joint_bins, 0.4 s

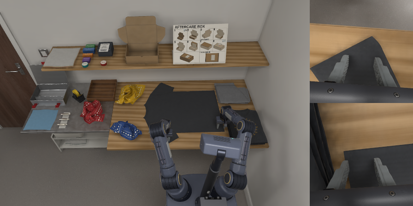R joints 3 52 0 68 -23 61 9, 599 -244 852, 0 0 -100, 1 100 0, 46. L joints -3 39 -7 99 -23 44 14, 486 228 843, 1 0 -100, 1 100 0, 46. Torso joints 489. Base. Camera -518 257 2449, 66 3 -75, 1 -100 -3

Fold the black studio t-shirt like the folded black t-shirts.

130 137 127 128 127 119 128 106 129 135 126 130 127 119 130 107 128 128 128 128
